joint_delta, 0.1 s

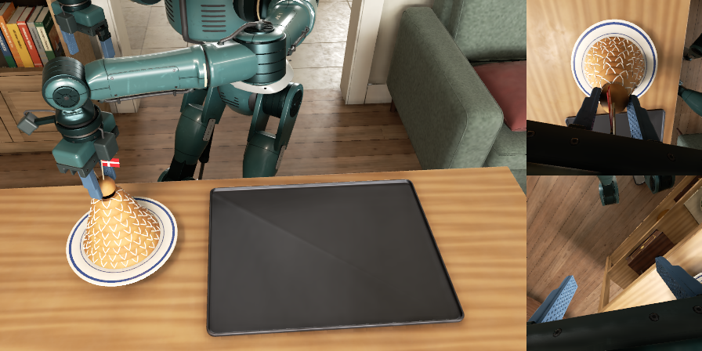R joints 98 46 -74 129 -72 103 -95, 317 -152 240, 0 0 -100, 0 100 0, 110. L joints 103 20 -98 62 -78 93 -33, 581 134 211, 1 0 -100, -96 -26 -1, 37. Torso joints 362. Base. Camera 904 663 802, -59 -36 -72, -52 86 0

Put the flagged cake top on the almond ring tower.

L495503498506497494502494
